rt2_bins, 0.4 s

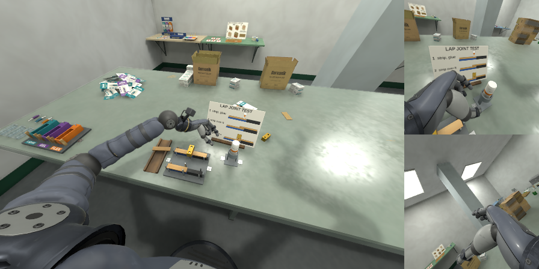R 540 -278 716, 94 33 -2, 31 -88 37, 96, tips 15 -12 123, 21 106 124, 4 106 125, -13 107 122, -28 104 102. L 544 98 163, -12 -71 -70, -99 17 1, 30, tips 15 -16 124, 15 -77 125, 6 -44 74, -10 -41 66, -22 -40 59. Base. Head 17 45. Camera 128 24 609, 67 21 -71, 30 -95 0

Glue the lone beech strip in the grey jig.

0 128 128 128 128 128 128 0 128 128 128 128 128 128 128 128 128 128 128 128 128 128 128 143 88 144 143 126 122 176 128 128 128 128 128 128 128 128 128 128 128 128 128 128 128 128 128 128 128 128
